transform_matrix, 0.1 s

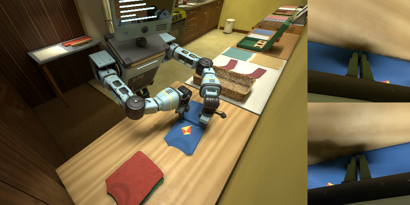R 456 45 17, 1 0 -100, -29 96 0, 8. L 607 88 17, 0 0 -100, 29 -96 0, 7. Base. Camera 871 -503 766, -59 45 -67, 63 77 -4
right matrix: -0.957 -0.290 0.011 0.456 -0.290 0.957 0.004 0.045 -0.012 0.001 -1.000 0.017; gripper: 0.008
left matrix: 0.958 0.286 0.004 0.607 0.286 -0.958 -0.001 0.088 0.004 0.002 -1.000 0.017; gripper: 0.007
base: 0.000 0.000 0.000

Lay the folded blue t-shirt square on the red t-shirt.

right matrix: -0.957 -0.289 0.006 0.456 -0.289 0.957 0.001 0.044 -0.007 -0.001 -1.000 0.017; gripper: 0.006
left matrix: 0.958 0.286 0.002 0.608 0.286 -0.958 -0.004 0.088 0.001 0.005 -1.000 0.018; gripper: 0.006
